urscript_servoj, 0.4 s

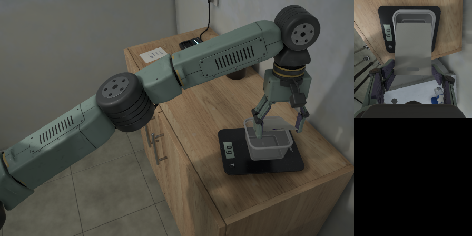R joints 32 106 82 28 82 108 91, 663 -513 171, -12 -6 -99, 42 -91 0, 85. Torso joints 586. Camera 120 -513 714, 64 31 -70, 39 -92 -6
servoj([0.5669, 1.8422, 1.4288, 0.4832, 1.4229, 1.8833, 1.5958])
rq_move(75)
set_torso([0.586])

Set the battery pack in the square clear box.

servoj([0.4879, 1.7526, 1.3995, 0.5770, 1.3875, 1.8196, 1.5788])
rq_move(83)
